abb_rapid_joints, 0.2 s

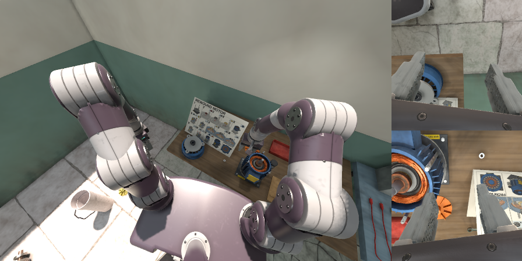R joints -5 14 37 102 1 27 8, 402 -158 254, 1 1 -100, 8 100 1, 52. L joints 42 6 25 122 1 26 -71, 269 378 297, 0 0 -100, 47 88 0, 80. Torso joints 849. Base. Camera 11 21 914, 55 16 -82, 27 -96 0
T_ROB_R: MoveAbsJ [-4.6,13.7,36.9,101.5,1.5,27.1,8.0], vmax, fine, tool0;
T_ROB_R: g_MoveTo 52.1;
T_ROB_L: MoveAbsJ [42.4,6.0,25.3,122.2,0.6,26.3,-71.2], vmax, fine, tool0;
T_ROB_L: g_MoveTo 80.0;
Set_torso [849.0];
Set_base [0.0,0.0,0.0];

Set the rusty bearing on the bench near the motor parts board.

T_ROB_R: MoveAbsJ [5.5,12.4,37.1,103.2,0.1,27.0,6.1], vmax, fine, tool0;
T_ROB_L: MoveAbsJ [42.4,6.0,25.3,122.3,0.5,26.2,-70.9], vmax, fine, tool0;
